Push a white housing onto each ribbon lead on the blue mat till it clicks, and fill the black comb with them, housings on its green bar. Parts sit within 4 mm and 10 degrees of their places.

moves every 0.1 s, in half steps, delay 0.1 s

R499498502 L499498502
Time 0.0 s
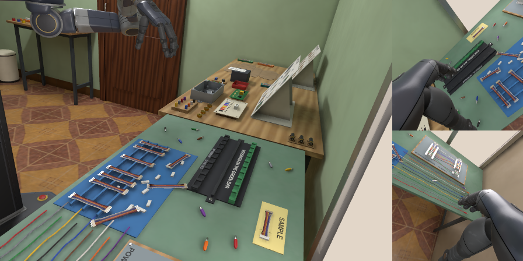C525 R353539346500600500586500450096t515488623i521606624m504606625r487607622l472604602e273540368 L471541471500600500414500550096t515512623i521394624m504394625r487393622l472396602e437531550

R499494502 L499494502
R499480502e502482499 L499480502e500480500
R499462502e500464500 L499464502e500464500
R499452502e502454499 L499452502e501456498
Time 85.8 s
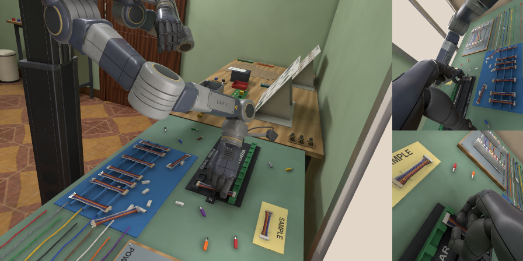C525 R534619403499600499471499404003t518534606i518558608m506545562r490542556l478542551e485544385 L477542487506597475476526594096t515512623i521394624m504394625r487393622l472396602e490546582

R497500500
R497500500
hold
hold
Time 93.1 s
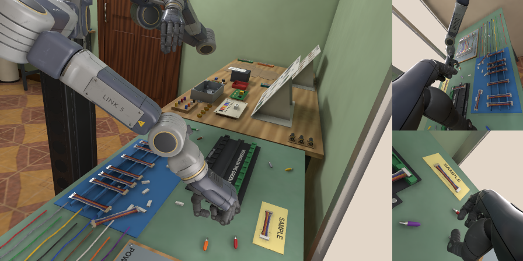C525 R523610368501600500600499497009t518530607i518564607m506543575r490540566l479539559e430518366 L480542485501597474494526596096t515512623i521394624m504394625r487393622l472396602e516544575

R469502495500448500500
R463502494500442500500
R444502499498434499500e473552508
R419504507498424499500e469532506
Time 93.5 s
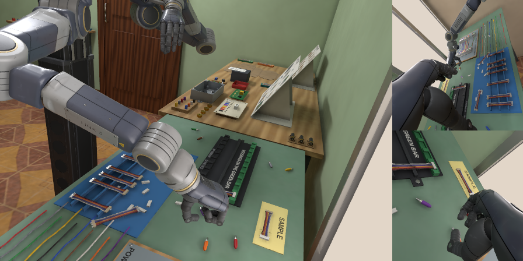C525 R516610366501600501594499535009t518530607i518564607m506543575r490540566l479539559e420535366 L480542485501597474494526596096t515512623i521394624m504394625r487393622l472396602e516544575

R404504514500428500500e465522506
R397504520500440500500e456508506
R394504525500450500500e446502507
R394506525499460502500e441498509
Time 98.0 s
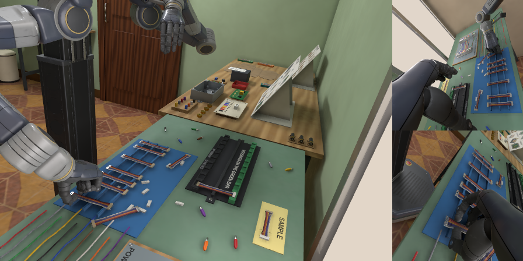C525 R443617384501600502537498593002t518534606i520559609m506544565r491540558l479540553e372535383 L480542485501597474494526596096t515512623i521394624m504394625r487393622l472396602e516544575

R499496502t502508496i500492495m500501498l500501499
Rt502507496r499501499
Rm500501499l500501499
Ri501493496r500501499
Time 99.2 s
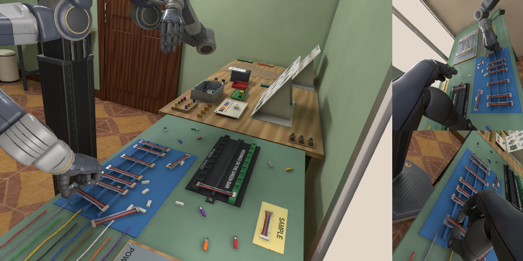C525 R443613384501600502537498593003t519534606i519558608m506545563r490543556l478542551e372531382 L480542485501597474494526596096t515512623i521394624m504394625r487393622l472396602e516544575

R531454514500502500500e511474488
R553462524500508500500t500507497i501493496e524488481
R572478531500516500500e533502477
R585490532500526500500e539506473
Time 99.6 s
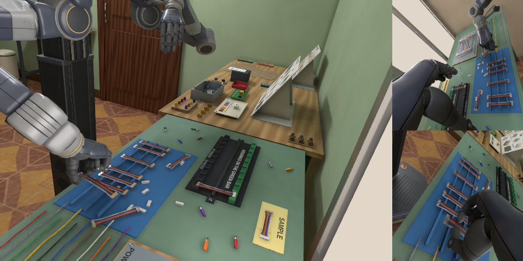C525 R450604387501600502539498592003t519534606i518558608m506545563r490543556l478542551e374526380 L479542485501597474494526596096t515512623i521394624m504394625r487393622l472396602e516544575

R590496530500536500500e541508474
R593498520500550500500e537500477
R596498508498564499500e539490478
R590500493498574499500e544474478
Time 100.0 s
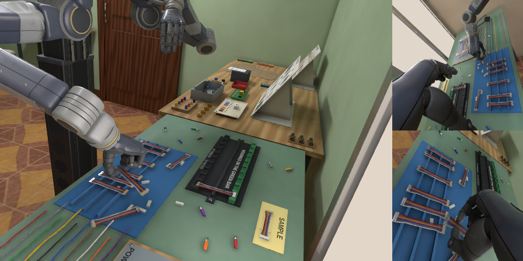C525 R470603392500600501562499578003t519534607i518558608m506545563r490543556l478542551e384527374 L480542485501597474494526596096t515512623i521394624m504394625r487393622l472396602e516544575

R582500483498578499500i501494496e559444475
R562498481499566497500e564422478
R541498483499548497500t499507496
R527498483498540499500i501493496
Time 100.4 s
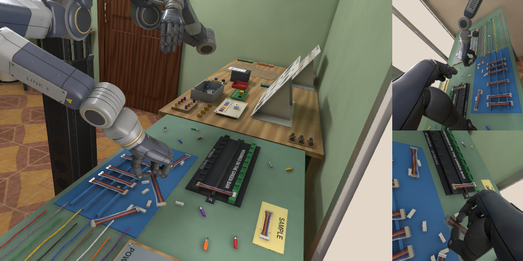C525 R487603390500600501593500536003t519534607i518558608m506545563r490543556l478542551e396516369 L480542485501597474494526596096t515512623i521394624m504394625r487393622l472396602e516544575

R521498486498534499500t500508496e571426499
R514498491501520498500i502492496e546452502
R504498497501508498500t500509496i502491496e521482502
hold
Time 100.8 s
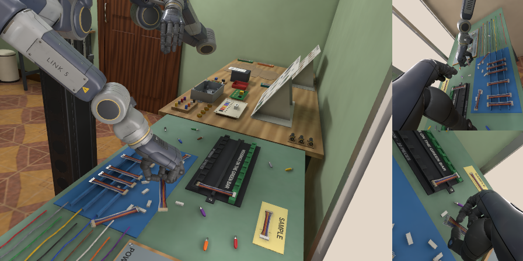C525 R493603387501600500599499513003t518534607i519558608m506545563r490543556l478542551e409501368 L480542485501597474494526596096t515512623i521394624m504394625r487393622l472396602e516544575

R497498501
hold
R499496502t501506497i501494496
R499488502i500494496
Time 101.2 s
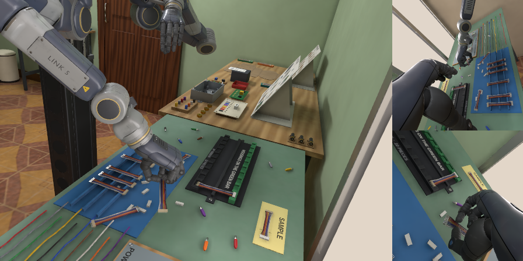C525 R493603387501600500599499512003t518534607i519558608m506545563r490543556l478542551e409501368 L479542485501597474494526596096t515512623i521394624m504394625r487393622l472396602e516544575

R499476502t500505497e478504502
R499464502i500495497e469508504
R501462503e473502504
R513470500500502500500t501507497e496506500
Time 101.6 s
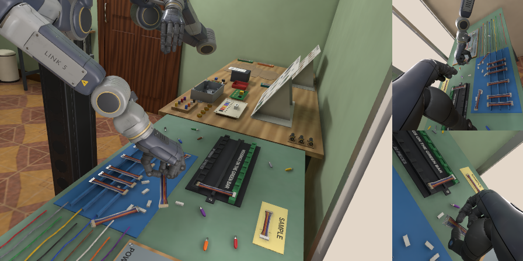C525 R493598387501600500599499512003t518533607i518558608m506545563r490543556l478542551e405501369 L480542485501597474494526596096t515512623i521394624m504394625r487393622l472396602e516544575

R530482503500504500500i501495497e513512493
R548492508500506500500e546506491
R551498518500508500500e553510490
R527500542500510500500t500507496i501494497e530520491
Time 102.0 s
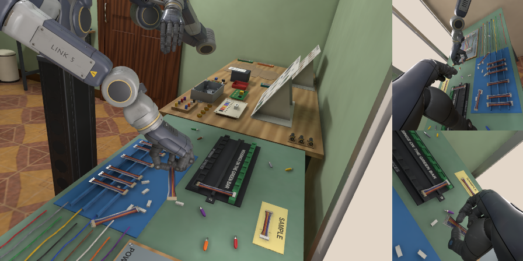C525 R501594387501600500600499509003t518533607i518558608m506545563r490543556l478542551e411503367 L480542485501597474494526596096t515512623i521394624m504394625r487393622l472396602e516544575

R497508562500510500500e505540491
R474536566498508499500
R462564563499508497500
R457572559501506498500
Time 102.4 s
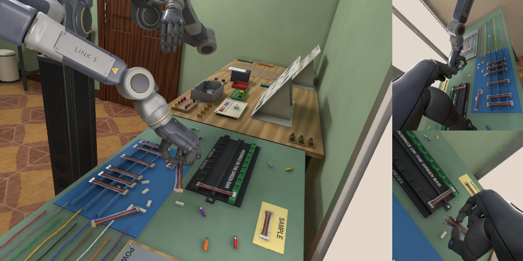C525 R501598398501600500600499503003t518533607i518558608m506545563r490543556l478542551e411512366 L480542485501597474494526596096t515512623i521394624m504394625r487393622l472396602e516544575

R461568552500504500500
R468556542
R477544531498502499500
R487540516
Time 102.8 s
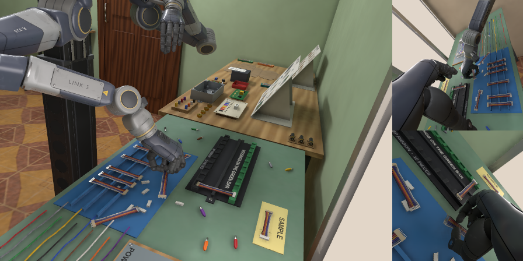C525 R493612409501600500600499499003t518533607i518558608m506545563r490543556l478542551e403537368 L480542485501597474494526596096t515512623i521394624m504394625r487393622l472396602e516544575

R494538506
R500530500
R500520500e506506501
Re505498498
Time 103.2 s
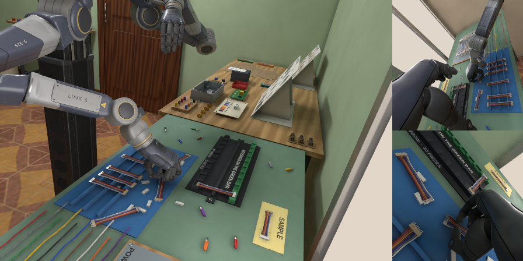C525 R491620411502600500600498498003t518533607i518558608m506545563r490543556l478542551e401545371 L480542485501597474494526596096t515512623i521394624m504394625r487393622l472396602e516544575

hold
R497500501
hold
hold
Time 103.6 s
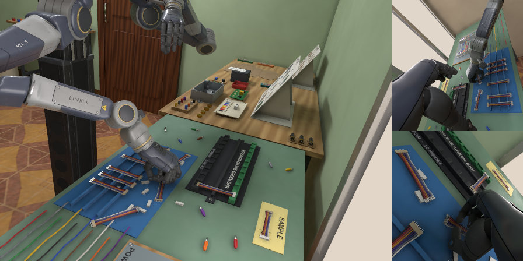C525 R491622411502600500600498498003t518534607i518558608m506545563r490543556l478542551e401545371 L480542485501597474494526596096t515512623i521394624m504394625r487393622l472396602e516544575

Ri501494497
Rt500503499i500497499
Rt500499500i500501500
R499498502t500498500i500502500
Rt500497500i500503500
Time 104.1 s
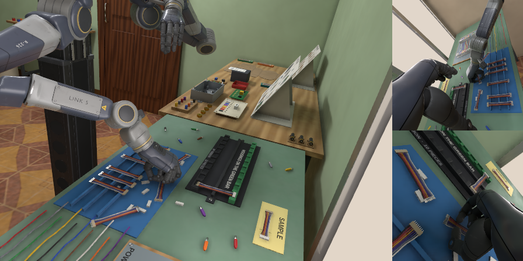C525 R491622411502600500600498498003t518533607i518558608m506545563r490543556l478542551e401545371 L480542485501597474494526596096t515512623i521394624m504394625r487393622l472396602e516544575

R499498502t500496500i499506500m500499504r500498502l500499501
Rm500498507r500498506l501498505
Rm500498507r500500505l500499504
Rm500500506r500500503l500499503
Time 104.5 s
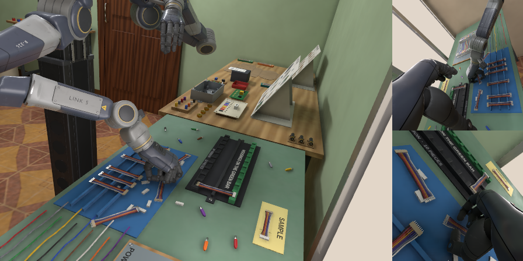C525 R491622411502600500600498498009t518530606i518564608m506543566r490541558l478541553e401545371 L480542485501597474494526596096t515512623i521394624m504394625r487393622l472396602e516544575

Rm500501505r500500502l500500502
Rr500500502
R499492502r500500502l500500502
R499482502r500500502
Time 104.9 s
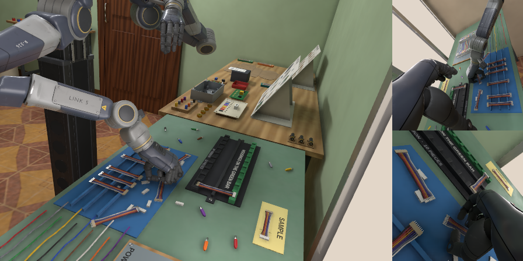C525 R491621411502600500600498498010t518529606i517565608m506543574r490541563l478540557e401545371 L480542485501597474494526596096t515512623i521394624m504394625r487393622l472396602e516544575

R497470501r500500502l500500502
R497460501
R500452500r500499501
R499452502r500499501
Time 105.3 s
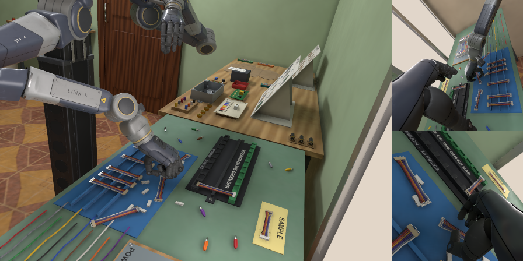C525 R491616411502600500600498498010t518529606i517565608m506544574r490541565l478540558e401541370 L480542485501597474494526596096t515512623i521394624m504394625r487393622l472396602e516544575

R499464502l501499501
R499484502
hold
hold
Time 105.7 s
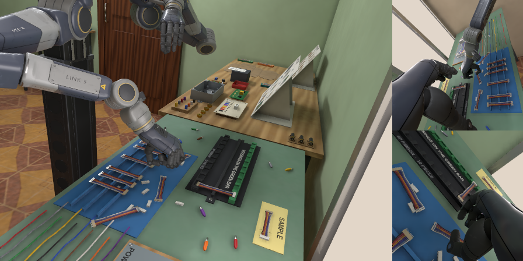C525 R491608411502600500600498498010t518529606i517565608m506544574r490540566l479539560e402535368 L480542485501597474494526596096t515512623i521394624m504394625r487393622l472396602e516544575

R497530494t500501499i500499499
R493556487t500501500i500499500
R493540492500502500500i500499500
R496512498
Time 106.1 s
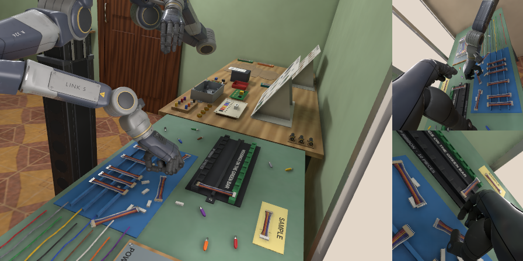C525 R491615410502600500600498498009t518530606i518564608m506544574r490540566l479539560e401539369 L480542485501597474494526596096t515512623i521394624m504394625r487393622l472396602e516544575

R497500501500500500500
hold
hold
R501510512
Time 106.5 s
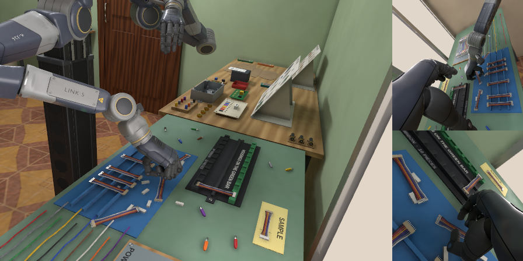C525 R490616410502600500600498498009t518530606i518564608m506544574r490540566l479539560e400540370 L480542485501597474494526596096t515512623i521394624m504394625r487393622l472396602e516544575

R501518519
R501520514
R499518506
R497514501
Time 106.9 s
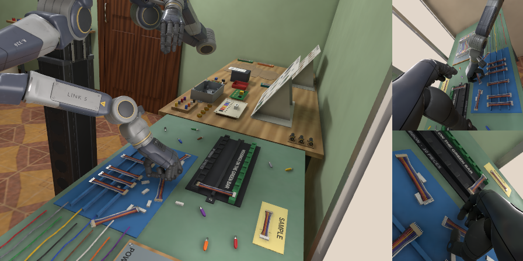C525 R491620412501600500600499498009t518530606i518564608m506544574r490540566l479539560e401546371 L480542485501597474494526596096t515512623i521394624m504394625r487393622l472396602e516544575

R497508501
R499504502
hold
hold
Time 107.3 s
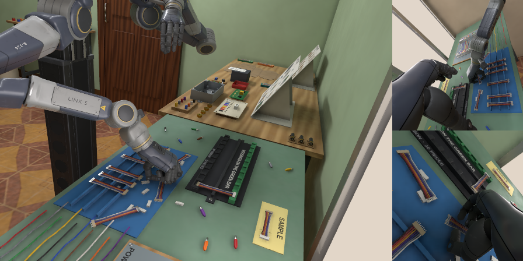C525 R491622412502600500600498498009t518530606i518564608m506544574r490540566l479539560e400547372 L480542485501597474494526596096t515512623i521394624m504394625r487393622l472396602e516544575

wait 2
Rt500504500i501495500
hold
Rt500504500i501495500
hold
Rt500502500
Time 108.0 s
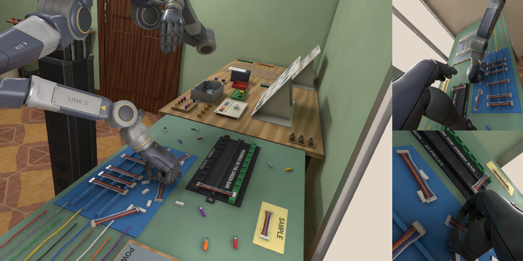C525 R491622412502600500600498498003t518533606i519559608m506544574r490540566l479539560e400547372 L480542485501597474494526596096t515512623i521394624m504394625r487393622l472396602e516544575

Rt500503497i500495497l500500499
Rt501510494i502488493m500500497r500500497l500500498
Rt502516490i504483489l501500497
Rt502515491i503485491m500500497r500500497
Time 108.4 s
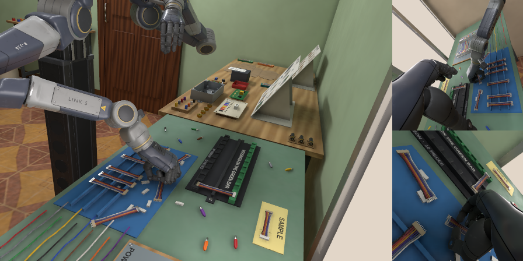C525 R491622412502600500600498498003t518533606i518559607m506544572r490540564l479539558e400547372 L480542485501597474494526596096t515512623i521394624m504394625r487393622l472396602e516544575

Ri503484491m500500497r500500497l501501497
R497498501t501512494i502487494m500500497r500500497
R497494501t500508496i501491496m500500497r500500497l500500498
R499490502t500505497i501494497m500500497r500500497l500500498
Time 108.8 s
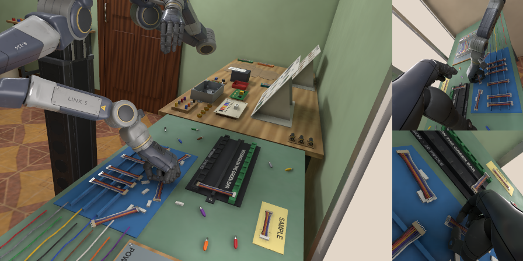C525 R491622412502600500600498498003t518533607i518558608m506544568r490540561l479540555e400547372 L480542485501597474494526596096t515512623i521394624m504394625r487393622l472396602e516544575

R499484502t500503498i501496497m500500497l500500498e508484493
R499484502i501496498m500500497r500501498l500501498
R499490502m500501499l500501499
Rr499502500l500501500
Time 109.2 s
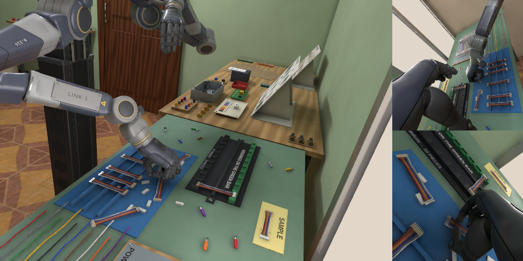C525 R491619412501600500600499498003t518533607i518558608m506544565r491541558l479540552e401544371 L480542485501597474494526596096t515512623i521394624m504394625r487393622l472396602e516544575

hold
hold
R498488499
R498476499
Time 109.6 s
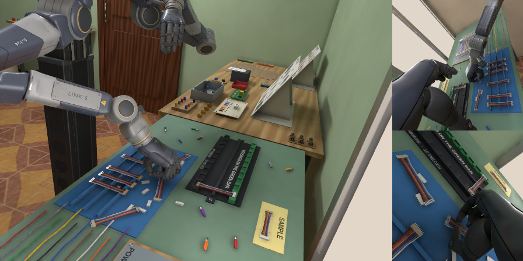C525 R491619412501600500600499498003t518533606i519558608m506545565r490542558l479541553e401544371 L480542485501597474494526596096t515512623i521394624m504394625r487393622l472396602e516544575

R499468502
R501464498
R505458482500506500500
R512454461500512500500t500502499m500499501r500500501l500500501
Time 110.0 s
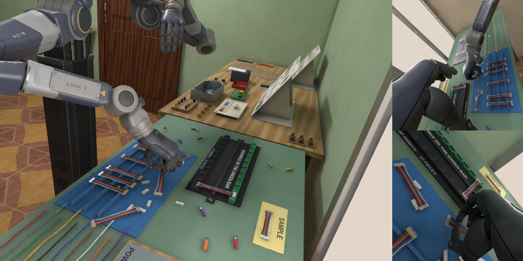C525 R491611411502600500600498497003t518533606i519558608m506545565r490542558l479541553e401539369 L480542485501597474494526596096t515512623i521394624m504394625r487393622l472396602e516544575

R519456435500520500500
R527468412499528502500
R529496402501530503500e510480494
R529522407500530500500e515504497
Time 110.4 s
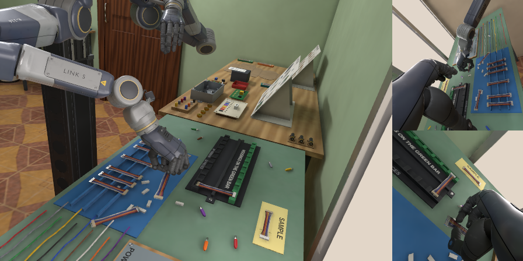C525 R496604395501600500598499480003t518533607i519558608m506544566r490542559l478541554e401530367 L480542485501597474494526596096t515512623i521394624m504394625r487393622l472396602e516544575

R522536425500524500500e513524500
R514540448500516500500e512530502
R506536476
R501532494498502499500
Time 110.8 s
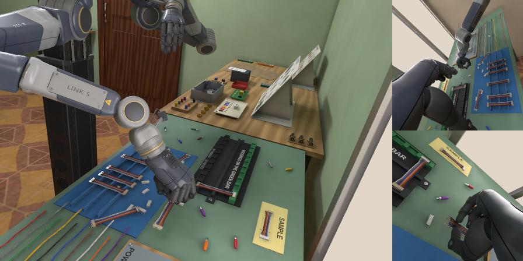C525 R500612380500600500594500465003t518533607i519558608m506544566r490542559l478541554e404533367 L480542485501597474494526596096t515512623i521394624m504394625r487393622l472396602e516544575

R497536501
R496538503m500500501
R499532502
R499520502497500501500
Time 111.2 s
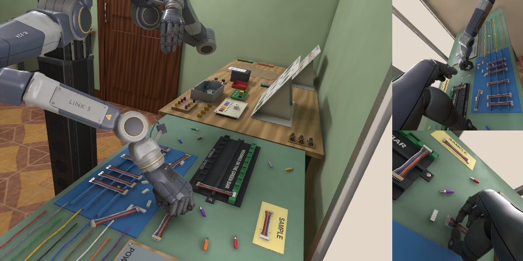C525 R500620380500600500594500465003t518533607i519558608m506544566r490542559l478541554e405539368 L480542485501597474494526596096t515512623i521394624m504394625r487393622l472396602e516544575

R500510504488500505500
R499504506480500508500
R501500507475500509500
R502498505475500509500
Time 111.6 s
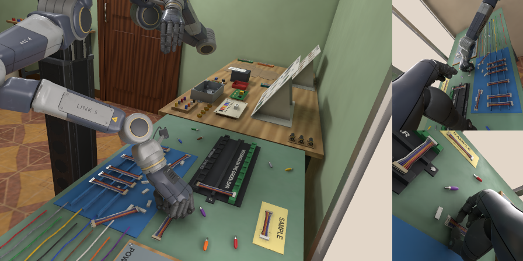C525 R500622380496599490594500465003t518533607i519558608m506544567r490542559l478541554e407544369 L480542485501597474494526596096t515512623i521394624m504394625r487393622l472396602e516544575

R500498504484500505500
hold
hold
R503500506500494500500e509490496
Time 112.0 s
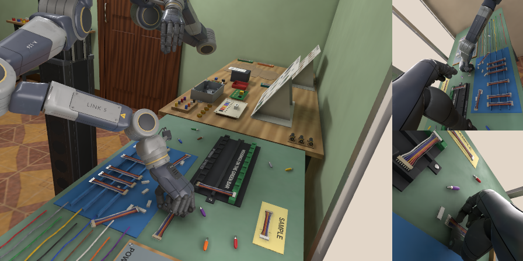C525 R500622381493598480594500465003t518533607i519558608m506544567r490542559l478541554e410547370 L480542485501597474494526596096t515512623i521394624m504394625r487393622l472396602e516544575

R506500510500488500500
R508498511500486500500
R508498511500488500500
R504500509
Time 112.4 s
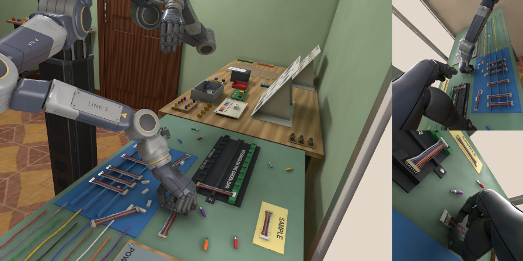C525 R502622383495598480596500474003t518533607i519558608m506544567r490542559l478541554e412544369 L480542485501597474494526596096t515512623i521394624m504394625r487393622l472396602e516544575

hold
R498500504
R497500505
R500498504
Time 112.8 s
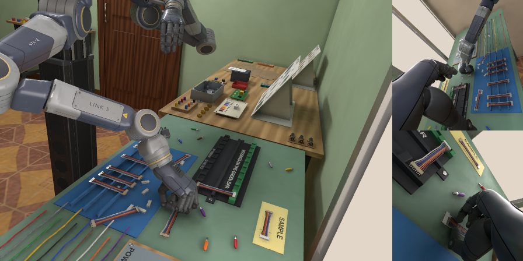C525 R503622383495598480597500474003t518533607i519558608m506544567r490542559l478541554e413544369 L480542485501597474494526596096t515512623i521394624m504394625r487393622l472396602e516544575

R500498504
hold
R498498504
hold
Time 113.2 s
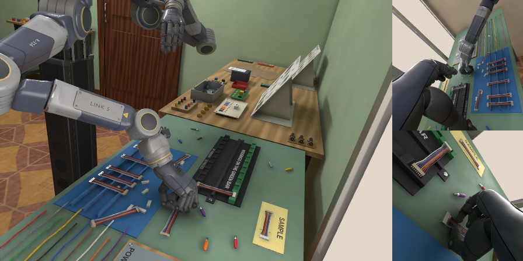C525 R503622384495598480597500474003t518533607i519558608m506544567r490542559l478541554e413545369 L480542485501597474494526596096t515512623i521394624m504394625r487393622l472396602e516544575

R498498504
hold
R500498504
hold
hold
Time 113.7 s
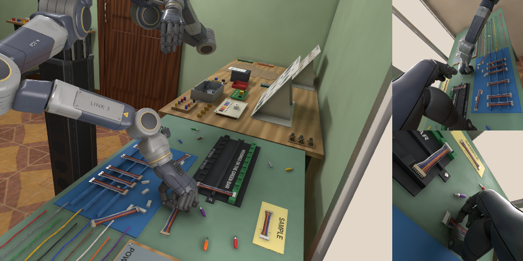C525 R503622385495598480597500474003t518533607i519558608m506544567r490542559l478541554e413545369 L480542485501597474494526596096t515512623i521394624m504394625r487393622l472396602e516544575

R499496502
R498496504
hold
R498498504
R500498504
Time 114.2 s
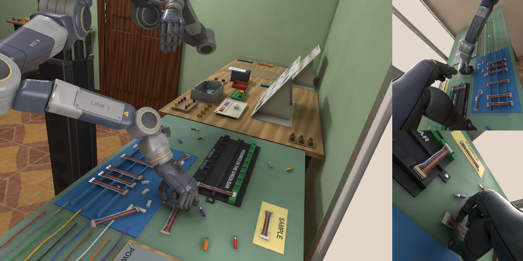C525 R503621385495598480597500474003t518533607i519558608m506544567r490542559l478541554e413545369 L480542485501597474494526596096t515512623i521394624m504394625r487393622l472396602e516544575

hold
hold
R498498504
R500500504
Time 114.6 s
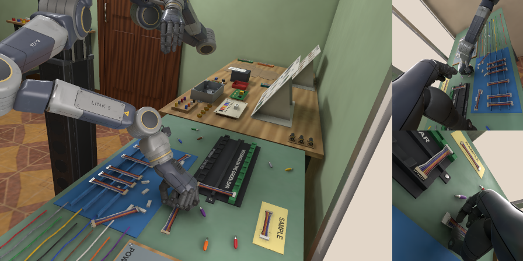C525 R503621385495598480597500474003t518533607i519558608m506544567r490542559l478541554e413545369 L480542485501597474494526596096t515512623i521394624m504394625r487393622l472396602e516544575

hold
R499500502
hold
hold
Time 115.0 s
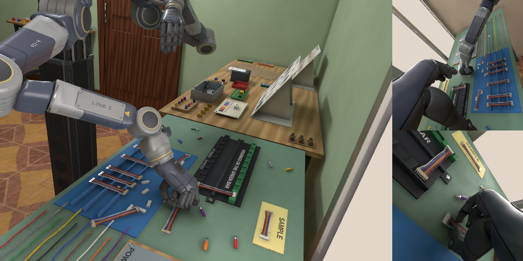C525 R503622386495598480597500474003t518533607i519558608m506544567r490542559l478541554e413545369 L480542485501597474494526596096t515512623i521394624m504394625r487393622l472396602e516544575

hold
R502498510
R506498519501504498500
R506500523
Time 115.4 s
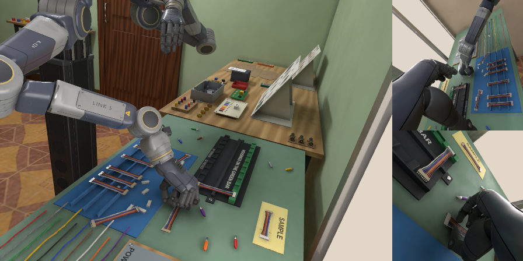C525 R504622387495598480597500474003t518533607i519558608m506544567r490542559l478541554e414546369 L480542485501597474494526596096t515512623i521394624m504394625r487393622l472396602e516544575

R506500523503504499500
R507498522503506499500
R506498523501506498500
R504500522501504498500e516510504
